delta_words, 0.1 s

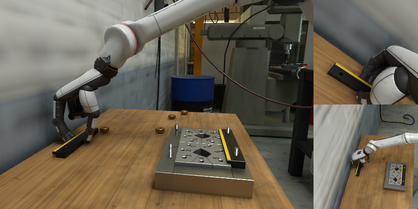R -217 223 639, 0 100 0, -99 0 16, 27, tips 22 41 176, 33 89 177, 9 90 177, -14 57 90, -30 56 81. Base. Camera 243, 0 20 98, 100 -1 0

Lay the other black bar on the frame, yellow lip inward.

R right 0 tipaway 0 close 15t503530490i498487495m499487494r500500496l501501498 B500500500
